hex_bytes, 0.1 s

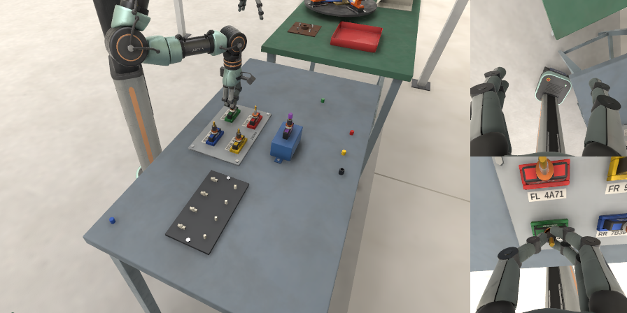R -9 626 910, 0 100 0, -46 0 -89, 2, tips 0 -10 145, 12 11 146, -12 8 146. L 75 518 1520, 0 100 0, 62 0 -79, 126, tips 0 75 145, 12 -74 147, -12 -74 147. Base. Camera 1512, 0 70 71, 100 0 0

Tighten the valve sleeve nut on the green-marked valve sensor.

7F98057F67F67F7933FFF8007C581A80083C816800830819800800800800800800000800800800800800800800800800800800800
